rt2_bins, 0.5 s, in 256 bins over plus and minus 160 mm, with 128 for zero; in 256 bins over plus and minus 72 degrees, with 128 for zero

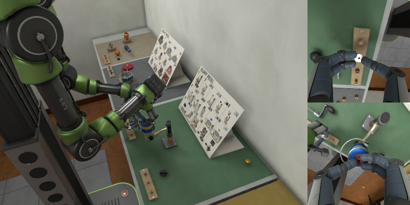R 358 -3 979, 0 0 -100, 64 -77 0, 6, tips 0 -12 129, 12 12 130, -12 11 130. L 290 154 819, -1 0 -100, -100 0 1, 9, tips 0 14 130, 12 -12 131, -12 -13 131. Base. Camera 217 -796 1725, 18 76 -62, 94 -31 -10

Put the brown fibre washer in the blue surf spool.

0 128 128 123 128 128 128 254 128 128 128 128 128 128 128 128 128 128 128 128 128 128 128 255 128 128 128 128 128 128 128 128 128 128 128 128
